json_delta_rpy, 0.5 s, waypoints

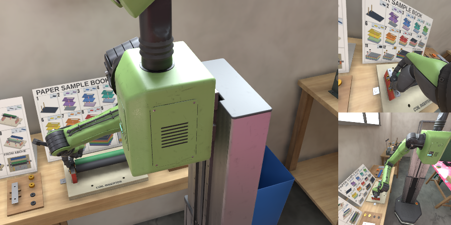R 271 -467 93, 16 -11 -98, -59 -81 0, 9, tips 12 31 124, 18 64 126, 7 45 62, -10 44 55. Base. Camera 227 632 1052, -24 -78 -58, -95 31 -1

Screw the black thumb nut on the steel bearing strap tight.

{"arm": {"position": {"x": -2.8, "y": 1.4, "z": 0.5}, "rotation": {"roll": 0.0, "pitch": 0.1, "yaw": -0.4}, "grip": 0.21, "thumb": {"thumb_x": 0.8, "thumb_y": -9.1, "thumb_z": 0.1}, "index": {"index_x": -2.8, "index_y": 6.2, "index_z": -1.0}, "middle": {"middle_x": 0.0, "middle_y": -1.0, "middle_z": 6.0}, "ring": {"ring_x": 0.0, "ring_y": -3.0, "ring_z": 6.0}}, "base": {"forward": -0.1, "left": 0.0, "turn_left": 0.0}}
